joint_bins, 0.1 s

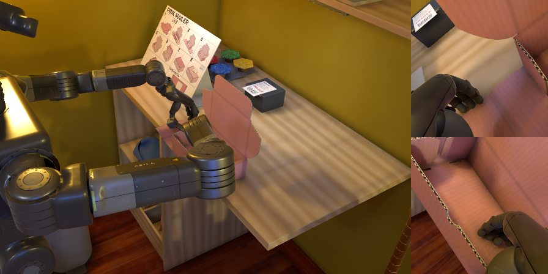R joints 91 19 -110 86 70 -52 56, 518 -13 926, -18 -3 -98, 92 36 -18, 81, tips 15 -1 124, 21 94 126, 4 96 124, -13 95 122, -28 96 107. L joints 58 38 -53 70 59 -62 15, 613 269 919, -10 -9 -99, -98 16 8, 61, tips 15 -9 125, 21 -84 126, 4 -85 125, -12 -85 122, -27 -87 109. Torso joints 356. Base. Camera -66 -849 1797, 47 67 -58, 83 -55 4

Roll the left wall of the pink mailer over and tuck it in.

128 128 128 128 128 128 128 224 128 128 128 128 128 128 128 127 129 128 128 128 128 128 128 128 128 128 128 128 128 129 157 128 128 128 128 128 128 128 128 128 128 128 128 128 128 128 128 128 128 128
